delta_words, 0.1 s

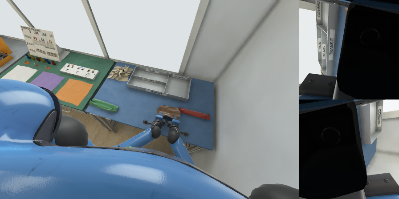R 193 815 317, 23 59 77, 17 -80 57, 4. L 86 815 350, 24 59 77, -17 81 -57, 4. Base. Camera 896, 0 86 51, 100 0 0

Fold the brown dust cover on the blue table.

R left 2 down 11 near 13 tipaway 1 close 2 L left 3 down 11 near 13 tipaway 1 close 4 B500500500
